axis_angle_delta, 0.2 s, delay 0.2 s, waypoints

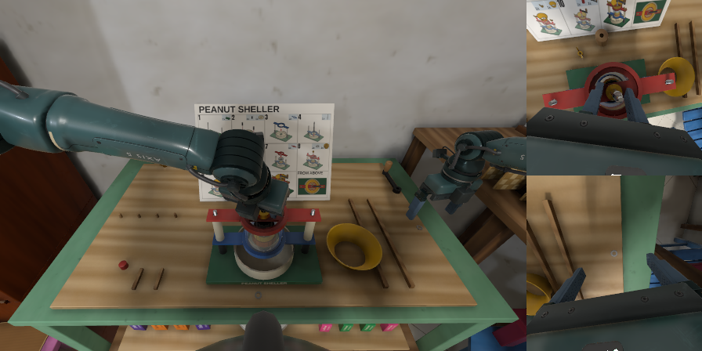R 520 -451 83, 0 0 -100, 16 -99 0, 109. L 435 0 189, 40 -15 -91, -36 -93 0, 38. Base. Head 0 40. Camera 114 0 550, 77 0 -64, 0 -100 0

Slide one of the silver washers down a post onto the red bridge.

right position: 0.0 0.0 -1.7; gripper: 10.4
left position: 0.0 0.0 0.0; rotation: 1.00 -0.05 -0.07 0.5
base: -0.1 0.0 0.0
head: 0.1 0.1
